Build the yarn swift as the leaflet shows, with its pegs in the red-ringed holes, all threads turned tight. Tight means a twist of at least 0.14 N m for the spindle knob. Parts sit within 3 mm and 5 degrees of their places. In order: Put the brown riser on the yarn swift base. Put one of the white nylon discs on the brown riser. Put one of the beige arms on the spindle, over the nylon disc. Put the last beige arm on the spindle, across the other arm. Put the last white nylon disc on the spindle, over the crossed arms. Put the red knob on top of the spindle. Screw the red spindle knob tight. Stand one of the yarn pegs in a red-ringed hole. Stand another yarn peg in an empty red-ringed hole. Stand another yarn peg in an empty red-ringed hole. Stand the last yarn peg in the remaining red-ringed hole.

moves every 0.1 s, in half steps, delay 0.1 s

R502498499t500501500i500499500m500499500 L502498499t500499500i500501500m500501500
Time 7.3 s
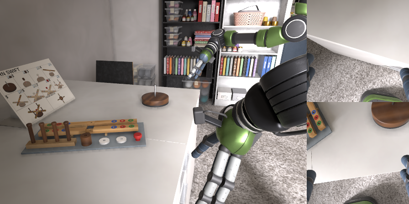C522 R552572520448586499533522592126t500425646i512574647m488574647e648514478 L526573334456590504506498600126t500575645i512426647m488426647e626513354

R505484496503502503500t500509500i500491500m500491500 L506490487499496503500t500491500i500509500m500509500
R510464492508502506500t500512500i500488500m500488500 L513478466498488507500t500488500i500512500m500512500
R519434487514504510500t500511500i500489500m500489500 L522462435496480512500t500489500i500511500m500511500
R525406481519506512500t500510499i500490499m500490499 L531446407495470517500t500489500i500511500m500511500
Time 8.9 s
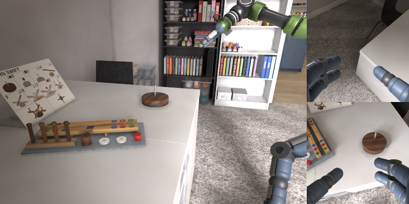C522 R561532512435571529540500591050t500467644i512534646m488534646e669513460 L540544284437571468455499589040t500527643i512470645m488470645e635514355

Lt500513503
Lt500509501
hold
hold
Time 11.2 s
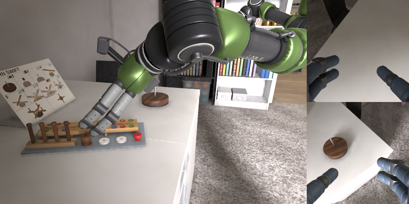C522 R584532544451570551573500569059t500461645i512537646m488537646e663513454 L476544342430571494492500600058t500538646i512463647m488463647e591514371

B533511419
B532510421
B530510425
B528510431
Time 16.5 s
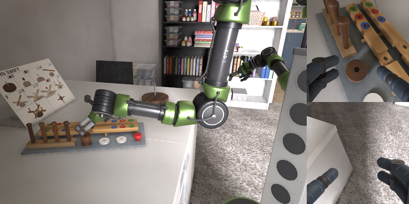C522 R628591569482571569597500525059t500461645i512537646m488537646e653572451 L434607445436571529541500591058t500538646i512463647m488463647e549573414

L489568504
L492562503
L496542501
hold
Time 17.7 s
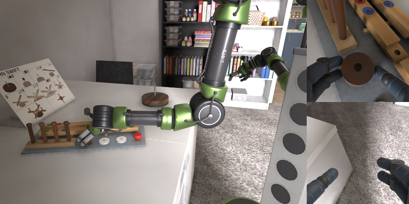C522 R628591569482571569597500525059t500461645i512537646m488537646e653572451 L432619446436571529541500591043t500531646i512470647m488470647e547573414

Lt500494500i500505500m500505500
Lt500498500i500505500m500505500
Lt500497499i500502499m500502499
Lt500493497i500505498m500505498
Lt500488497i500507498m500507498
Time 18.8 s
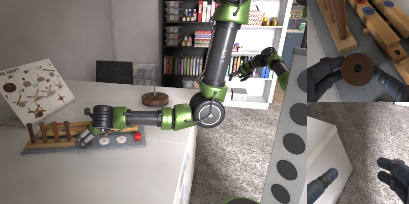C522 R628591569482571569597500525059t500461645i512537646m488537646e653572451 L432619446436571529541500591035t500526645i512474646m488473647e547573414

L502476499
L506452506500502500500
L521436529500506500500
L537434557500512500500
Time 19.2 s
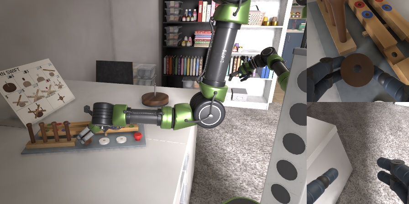C522 R628591569482571569597500525059t500461645i512537646m488537646e653572451 L432617447436571529541500591035t500526645i512474646m488473647e547573414

L555436585500518500500
L565440602500522500500
L571440613500524500500
L573442617500524500500
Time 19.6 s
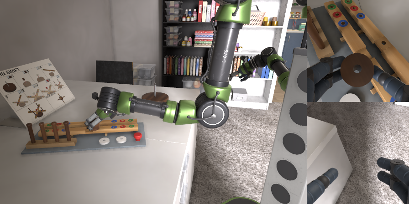C522 R628591569482571569597500525059t500461645i512537646m488537646e653572451 L441606460439571535549500587035t500526645i512474646m488473647e551573415

L573440618500524500500
L573440618500524500500
L575442618500526500500
L575444618500526500500
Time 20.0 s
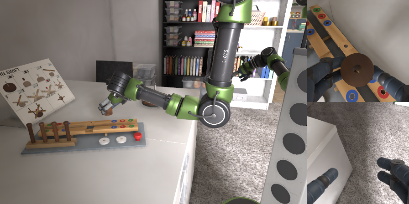C522 R628591569482571569597500525059t500461645i512537646m488537646e653572451 L451598476443571541559501581035t500526645i512474646m488473647e554573415

L575448618500526500500
L576454620500526500500
L576462622499524498500
L577472623499524498500
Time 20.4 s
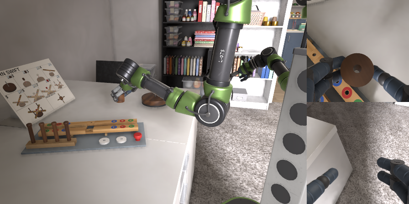C522 R628591569482571569597500525059t500461645i512537646m488537646e653572451 L464589497450572548570501571035t500525645i512474646m488473647e552573416

L578482625499524498500
L578488627500526500500
L578492627502526499500
L578496627502526499500
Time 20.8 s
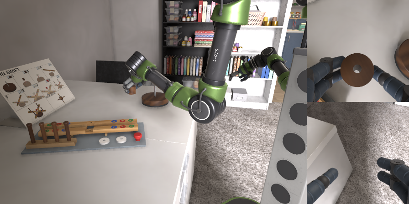C522 R628591569482571569597500525059t500461645i512537646m488537646e653572451 L476587516457572553579502562035t500525645i512474646m488473647e549573421

R501498497 L578498627499524498500
L578498627500524500500
L577498623500524500500
L575498618500524500500
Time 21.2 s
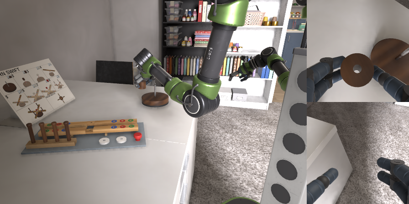C522 R628591569482571569597500525059t500461645i512537646m488537646e653572451 L489586536464573558586501551035t500525645i512474646m488473647e545571429

L565496600499520498500
L551496578501516497500
L532496548
L517498524502506499500
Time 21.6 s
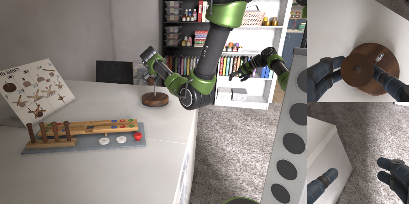C522 R628591569482571569597500525059t500461645i512537646m488537646e653572451 L499586552471573562591501542035t500525645i512474646m488473647e542569438

hold
hold
hold
L508500523497500499500
L517504547496500499500
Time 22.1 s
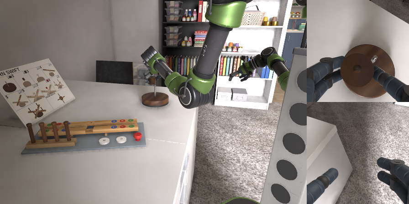C522 R628591569482571569597500525059t500461645i512537646m488537646e653572451 L500586554472573562591501540035t500525645i512474646m488473647e542568440

L524506568493500498500
L526508576
L520514559496500499500
L513522538
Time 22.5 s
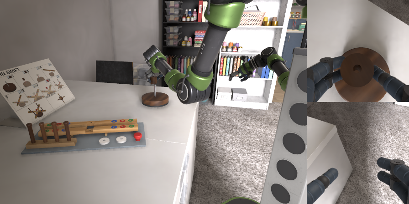C522 R628591569482571569597500525059t500461645i512537646m488537646e653572451 L503587562472575560591501540035t500525645i512474646m488473647e540566447

L508530516
L502530506
L500522500500500500500
hold
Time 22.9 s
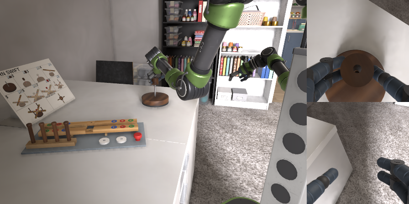C522 R628591569482571569597500525059t500461645i512537646m488537646e653572451 L505592567472576559591502541035t500525645i512474646m488473647e540564450

hold
hold
hold
hold
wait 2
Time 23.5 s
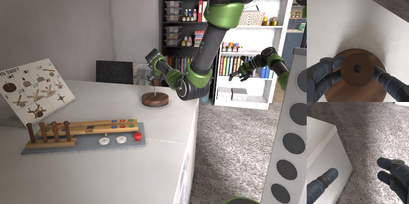C522 R628591569482571569597500525059t500461645i512537646m488537646e653572451 L505593567472576559591502540035t500525645i512474646m488473647e540564450

hold
L499498498
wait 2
L499522498
L499546498
L499570498
L499580498
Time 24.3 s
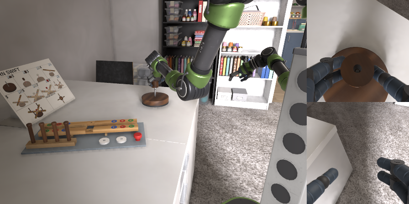C522 R628591569482571569597500525059t500461645i512537646m488537646e653572451 L505597567472576559591502540035t500526645i512475646m488474647e540565450

L499578498
L499570498t500493499i500506499m500508498
L499548498t500498500i500502500m500503500
Lt500501500i500499500m500499500
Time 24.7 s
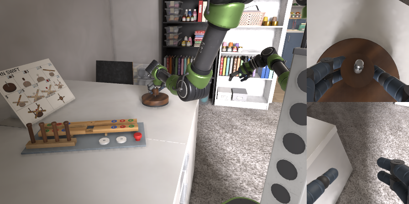C522 R628591569482571569597500525059t500461645i512537646m488537646e653572451 L505608567472576559591502540035t500526645i512475646m488474647e541565449

Lt500502500i500497500m500497500
Lt500503500i500496500m500496500
Lt500504500i500495500m500495500
Lt500507500i500493500m500494500
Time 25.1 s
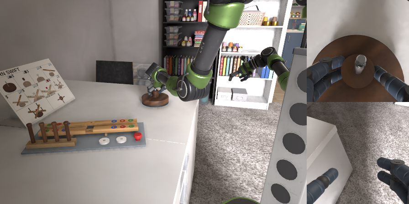C522 R628591569482571569597500525059t500461645i512537646m488537646e653572451 L504611567472576559591502540041t500529645i512472647m488471647e541565449

Li500494500
hold
Lt500502500
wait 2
L507480483
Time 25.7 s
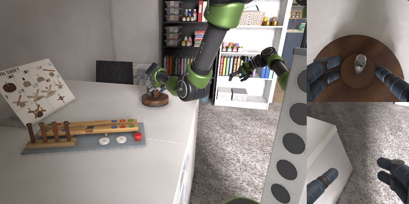C522 R628591569482571569597500525059t500461645i512537646m488537646e653572451 L504611567472576559591502540053t500535645i512466647m488466647e541565449

L511464464499498498500t500496500i500504500m500504500
L503458429495490493500t500495500i500505500m500505500
L490466400492482488500i500505500m500505500
L474480378488474483500t500499500i500501500m500501500
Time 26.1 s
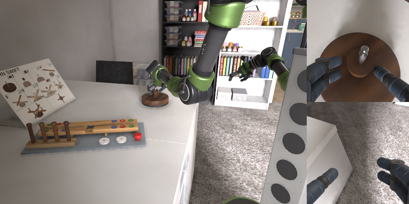C522 R628591569482571569597500525059t500461645i512537646m488537646e653572451 L505607561472577558590501543047t500532645i512469647m488469647e542567445

L464492366487468481500t500495499i500504499m500504499
L456500363486466479500t500498500i500502500m500502500
L454504362484464478500t500494499i500505499m500505499
L454504362484464478500t500501500i500499500m500500501
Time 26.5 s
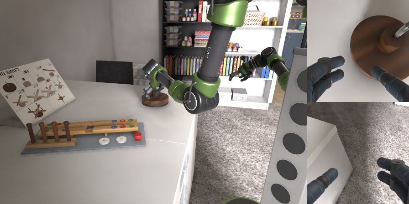C522 R628591569482571569597500525059t500461645i512537646m488537646e653572451 L500605544472582549584496555041t500529645i512472646m488472646e546571433

L454504362484464478500t500501500i500500501m500499500
L454506362484464478500t500502501i500499501m500499501
L454506362484464478500
L452504362484464478500
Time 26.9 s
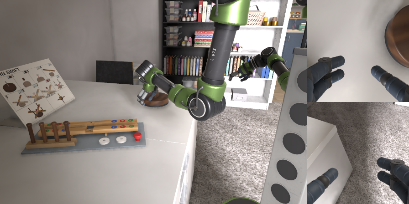C522 R628591569482571569597500525059t500461645i512537646m488537646e653572451 L491607519474590535569492572041t500529645i512472647m488472647e549572424

L452504362484464478500
L452504362484464478500
L451506360484464478500
L453506360484464478500
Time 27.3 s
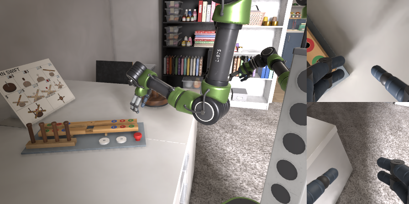C522 R628591569482571569597500525059t500461645i512537646m488537646e653572451 L483608498480595523553491584040t500529646i512472647m488472647e552573419

L453506360484466478500
L454504362484466478500
L452504362482466479500
L452504364483466481500
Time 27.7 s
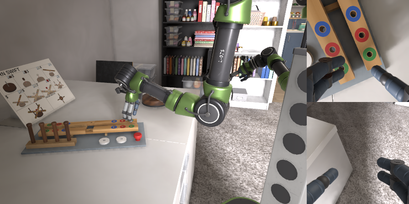C522 R628591569482571569597500525059t500461645i512537646m488537646e653572451 L476609476489599512535493593040t500529646i512472647m488472647e552573417

L455506372485466480500
L462504391486472484500
L470504413489478487500
L481502445493486492500
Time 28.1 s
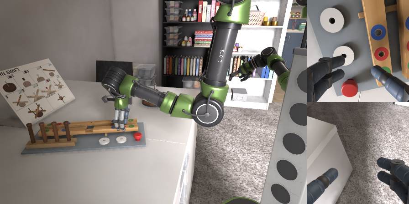C522 R628591569482571569597500525059t500461645i512537646m488537646e653572451 L469610457497600503519498598040t500529646i512472647m488472647e549573416

hold
L498498488
hold
hold
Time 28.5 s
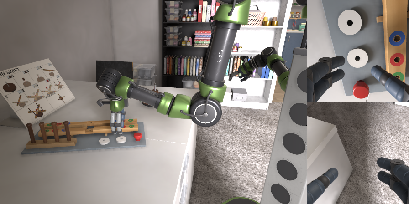C522 R628591569482571569597500525059t500461645i512537646m488537646e653572451 L467610452500600501514499599040t500529646i512472647m488472647e547573416

hold
L504522499
L504542499
L506560498
L504558499
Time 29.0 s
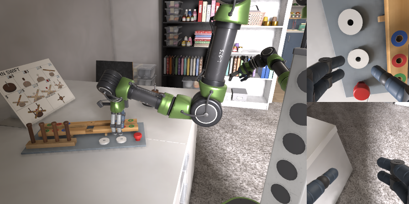C522 R628591569482571569597500525059t500461645i512537646m488537646e653572451 L467612452500600500514500599040t500529646i512472647m488472647e547573416

L504544499
hold
hold
Lt500495500i500505500m500506500
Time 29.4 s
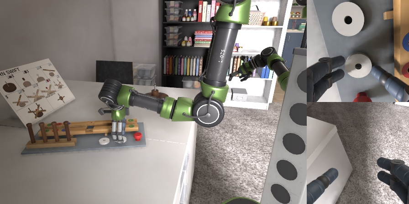C522 R628591569482571569597500525059t500461645i512537646m488537646e653572451 L467620452500600500514500599040t500529646i512472647m488472647e549573416

Lt500487500i500513500m500513500
Lm500514500
Lt500493500m500506499
Lt500497498i500502498m500503498
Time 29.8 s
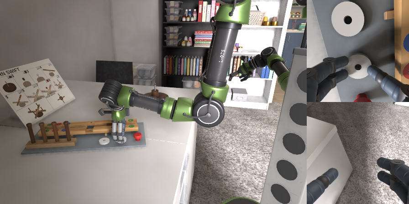C522 R628591569482571569597500525059t500461645i512537646m488537646e653572451 L467620452500600500514500599025t500521646i512479648m488480648e549573416

Lt500496497i500501498m500503497
Lt500495497i500502498
Lt500494497i500503498m500505498
hold
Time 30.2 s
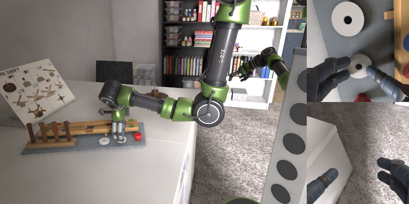C522 R628591569482571569597500525059t500461645i512537646m488537646e653572451 L467620452500600500514500599024t500521645i512480646m488480646e549573416

Lt500492497i500505498m500506498
hold
Lt500491497i500506498m500508497
hold
Lt500490496i500507498
Lt500494498i500504499m500505498
Lt500501500i500498500m500498500
Lt500506501i500493501m500493500
Lt500508501i500492501m500492501
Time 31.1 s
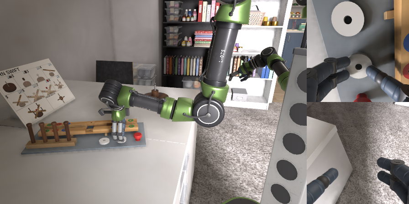C522 R628591569482571569597500525059t500461645i512537646m488537646e653572451 L467620452500600500514500599024t500521644i512480646m488480646e549573416

Lt500508501
Lt500507501i500497500m500497500
hold
Lt500501500
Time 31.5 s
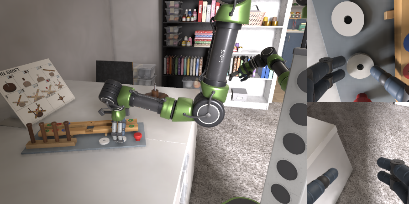C522 R628591569482571569597500525059t500461645i512537646m488537646e653572451 L467620452500600500514500599038t500528645i512473647m488473647e549573416

Lt500498500
L501496497t500495500i500504500m500504500
Lt500488500i500512500m500511500
Lt500488500m500511500
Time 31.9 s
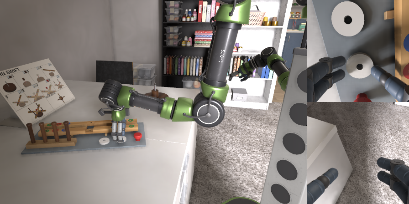C522 R628591569482571569597500525059t500461645i512537646m488537646e653572451 L467621452500600500514500599039t500529646i512473646m488473646e549573416

Lt500488500i500512500m500512500
L502498499t500496498i500502499m500502499
Lt500491496i500506497m500506497
Lt500486493i500510495m500510495
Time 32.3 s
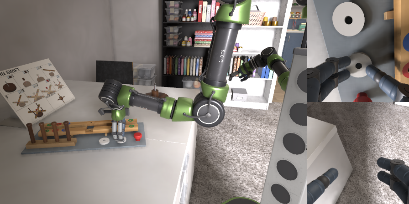C522 R628591569482571569597500525059t500461645i512537646m488537646e653572451 L467620452500600500514500599023t500521647i512481648m488481648e549573416

Lt500490496i500508497m500507497
hold
hold
L501476502
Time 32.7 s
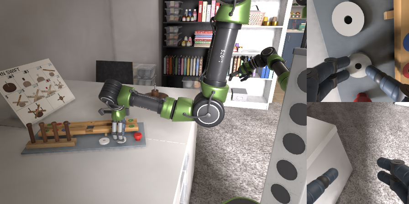C522 R628591569482571569597500525059t500461645i512537646m488537646e653572451 L467620452500600500514500599023t500520645i512480647m488480647e549573416

L503452508500502500500
L512436534500508500500
L522432562500512500500
L532434592500520500500
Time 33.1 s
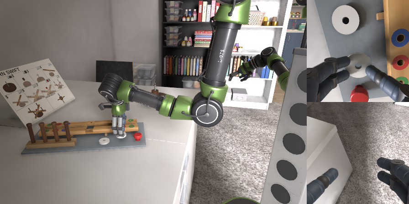C522 R628591569482571569597500525059t500461645i512537646m488537646e653572451 L468614454500600500516500599023t500520645i512480647m488480646e548573416

L537434612500524500500
L541436623500526500500
L543436629502526499500
L545436628501526497500t500488496i500510497m500509497
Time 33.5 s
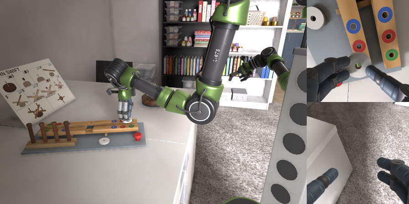C522 R628591569482571569597500525059t500461645i512537646m488537646e653572451 L474604471500600500528500596023t500520645i512480647m488480646e545572419

L546436630501526497500t500487495i500511496m500510496
L544438631502528499500t500488496i500510497m500509497
L546442632502528499500t500487495i500511496m500510496
L545450635502528499500t500490496i500508497m500508497
